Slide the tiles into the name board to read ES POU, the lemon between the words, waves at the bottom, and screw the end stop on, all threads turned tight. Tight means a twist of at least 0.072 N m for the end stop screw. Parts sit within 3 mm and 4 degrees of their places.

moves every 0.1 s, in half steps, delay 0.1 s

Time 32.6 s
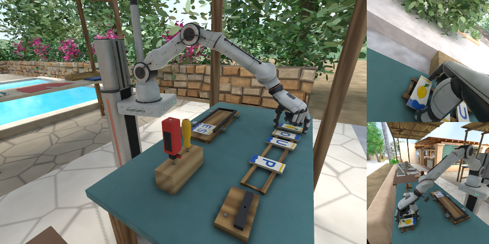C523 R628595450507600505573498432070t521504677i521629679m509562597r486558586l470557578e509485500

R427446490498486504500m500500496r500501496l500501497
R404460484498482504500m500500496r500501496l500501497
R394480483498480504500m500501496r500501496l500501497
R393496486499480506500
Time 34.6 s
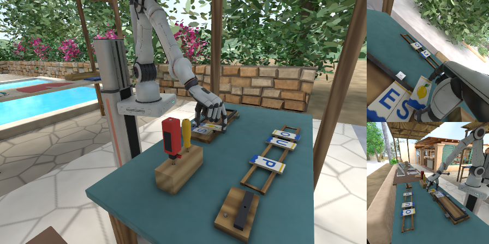C523 R521586436500600494586497450071t521504677i521629679m509564590r486560580l469559572e452446510

R412526490499510503500
R443536494
R472532497501504504500
hold
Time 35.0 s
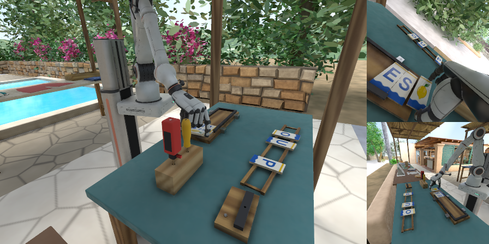C523 R507592434499600494584498446071t521504677i521629679m509564590r486560580l469559572e450446508

hold
hold
hold
hold
R501500502
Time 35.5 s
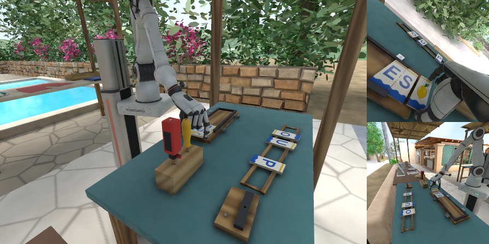C523 R507592434498600494584499445071t521504677i521629679m509564590r486560580l469559572e450446508

hold
hold
hold
R499504506
R502508511
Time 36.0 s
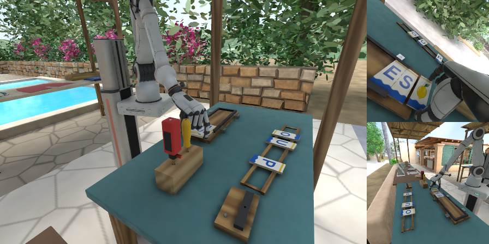C523 R507593434498600494584499445071t521504677i521629679m509564590r486560580l469559572e450447508

R511508524
R521504536
R526500543
R526500540
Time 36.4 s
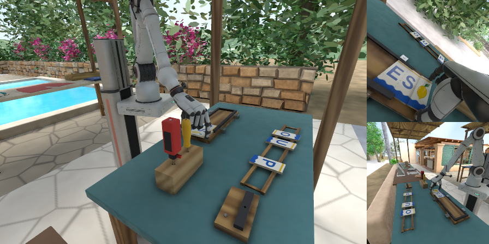C523 R510594440498600494584499445071t521504677i521629679m509564590r486560580l469559572e451446510

R520504530
R513506520t503532499m500500499r500501499
R511504517
R508502516
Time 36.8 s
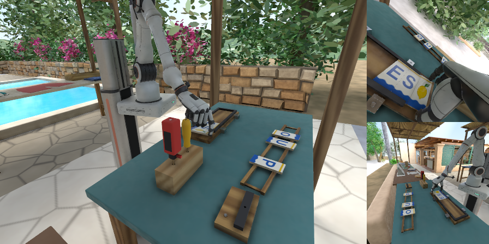C523 R514595446497600494584499445071t520504677i521629679m509564589r486561579l469559572e452446512

R505500511
hold
hold
hold
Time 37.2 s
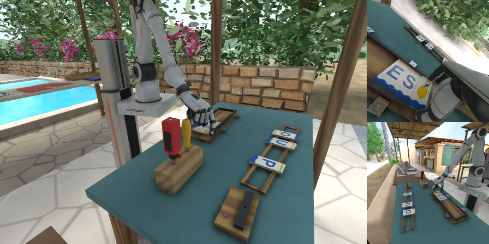C523 R515595448497600494584499445071t520504677i521629679m509564589r486561579l469559572e452446512

Rt502516501i501484501
Rt500499500i500499500
Ri500501500
Rt500499500i500502500
Rt500499500i500502500
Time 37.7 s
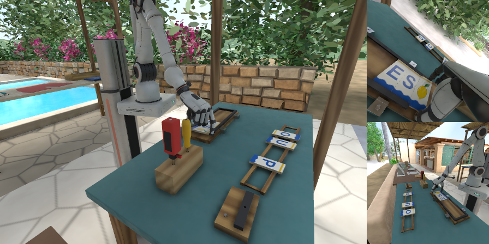C523 R515595448497600494584499445074t520502677i521631678m509564589r486561579l469559572e452446512

Rt500497500i500502500
Rt501489500i500509500m500499506r500498505l501498505
Rt502485499i500512499m500499508l500498504
Rt502484497i501513498m500499508r500498510l501497508
